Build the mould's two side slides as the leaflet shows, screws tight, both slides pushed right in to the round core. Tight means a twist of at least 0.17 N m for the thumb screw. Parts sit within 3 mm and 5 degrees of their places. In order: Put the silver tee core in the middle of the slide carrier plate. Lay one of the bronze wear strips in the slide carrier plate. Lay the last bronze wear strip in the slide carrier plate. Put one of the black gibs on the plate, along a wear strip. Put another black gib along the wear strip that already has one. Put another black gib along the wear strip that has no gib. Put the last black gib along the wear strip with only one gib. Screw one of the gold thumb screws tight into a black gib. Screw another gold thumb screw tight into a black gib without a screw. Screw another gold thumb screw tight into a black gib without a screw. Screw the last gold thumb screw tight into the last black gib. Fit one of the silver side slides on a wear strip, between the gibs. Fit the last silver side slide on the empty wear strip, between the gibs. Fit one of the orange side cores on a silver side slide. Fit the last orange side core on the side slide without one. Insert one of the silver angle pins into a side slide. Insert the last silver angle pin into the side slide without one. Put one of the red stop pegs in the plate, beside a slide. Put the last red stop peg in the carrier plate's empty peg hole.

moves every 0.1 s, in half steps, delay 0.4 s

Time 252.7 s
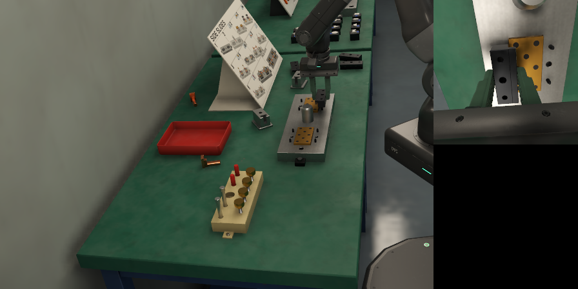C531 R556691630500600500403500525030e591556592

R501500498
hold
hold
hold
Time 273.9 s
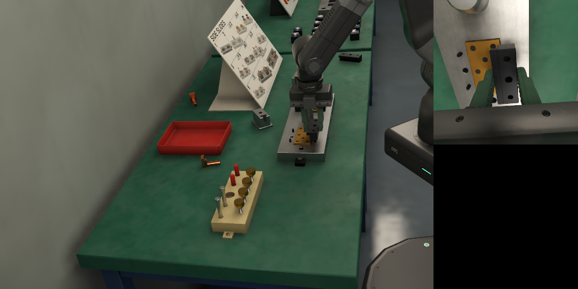C531 R543691584500600500597500475030e590554569

R503502500
R503502500
hold
hold
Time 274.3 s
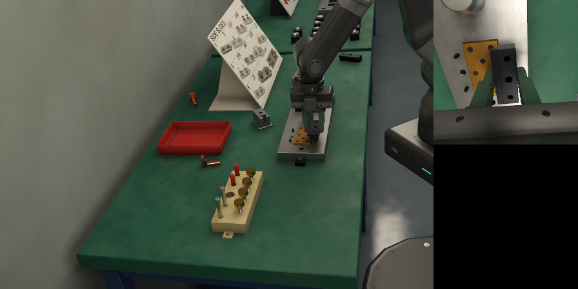C531 R544693584500600500597500474030e589554569

hold
R500500500
R500504500
R501504498
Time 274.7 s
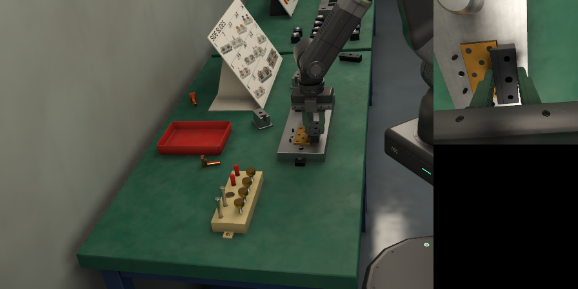C531 R544694584500600500597500474030e588555569

R501502498
hold
hold
R503502500500500500514
R503502500500500500512
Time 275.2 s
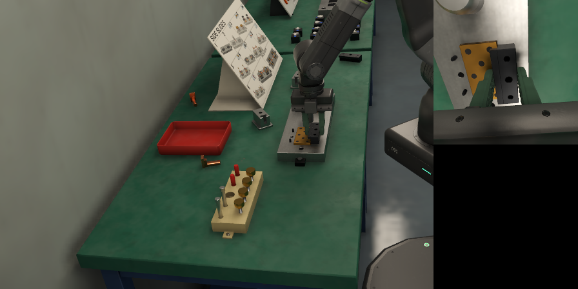C531 R544695584500600500597500474030e587555569

hold
hold
hold
hold
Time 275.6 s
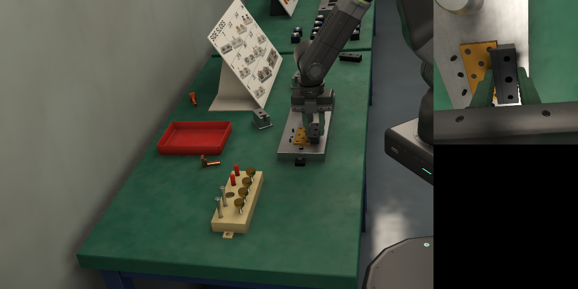C531 R544695584500600500597500474030e587555569

R500492500
R500480500
R503468502
R508460506500502500500
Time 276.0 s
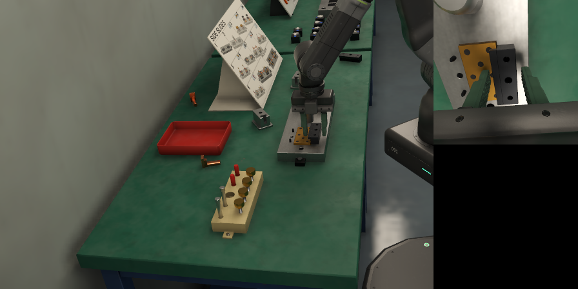C531 R544695584500600500597500474042e586555569

R518456522500510500508
R535458546500520500500
R552464574500530500500
R564472593500538500500
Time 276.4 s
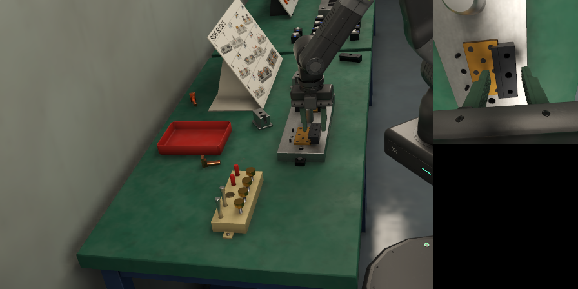C531 R544690585500600500597500474042e590554569

R567480606500544500500
R566486610501546498500
R562492612501546498500
R559494613501546498500
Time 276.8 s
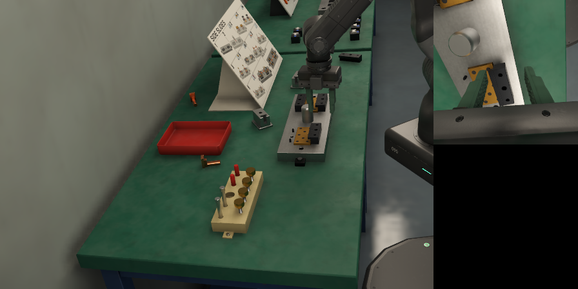C531 R553682597500600500591500458050e602550573

R557496616501546498500
R555498617504546498500
R551500619504546498500
R549502620501548498500
